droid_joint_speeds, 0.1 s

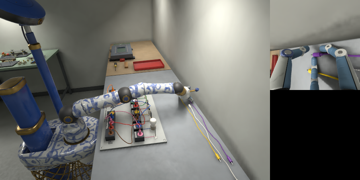R joints -7 73 -4 26 45 47 120, 848 207 19, 54 54 -65, -45 -46 -76, 34, tips 0 -26 146, 22 10 146, -22 10 146. Torso joints 432. Base. Camera 413 -753 702, 4 85 -52, 99 -9 -7

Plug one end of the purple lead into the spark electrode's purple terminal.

[0.00, 0.00, 0.00, 0.00, 0.00, 0.00, 0.00, 0.73, 0.000, 0.000, 0.000, 0.000, 0.000, 0.000, 0.000, 0.000, 0.000, 0.000, 0.000, 0.000, 0.00]
